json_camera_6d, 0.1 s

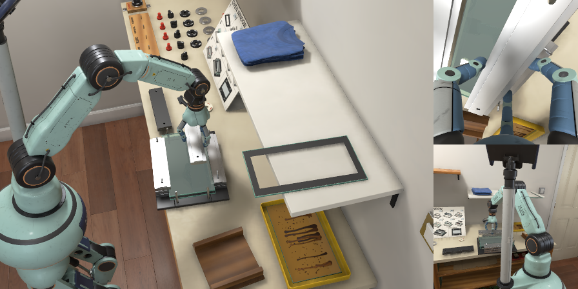R -74 -28 1894, -3 69 73, 99 -10 13, 71, tips 0 -41 149, 36 26 148, -36 25 148. Base. Camera 1491, -3 -68 -73
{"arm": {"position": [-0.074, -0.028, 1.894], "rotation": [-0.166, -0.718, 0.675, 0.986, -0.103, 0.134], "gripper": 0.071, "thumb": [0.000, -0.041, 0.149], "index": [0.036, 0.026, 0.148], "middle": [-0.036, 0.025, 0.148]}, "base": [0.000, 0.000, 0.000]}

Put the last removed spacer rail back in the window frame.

{"arm": {"position": [-0.064, -0.024, 1.892], "rotation": [-0.168, -0.719, 0.675, 0.985, -0.105, 0.134], "gripper": 0.056, "thumb": [0.000, -0.022, 0.145], "index": [0.033, 0.016, 0.147], "middle": [-0.031, 0.014, 0.147]}, "base": [0.000, 0.000, 0.000]}
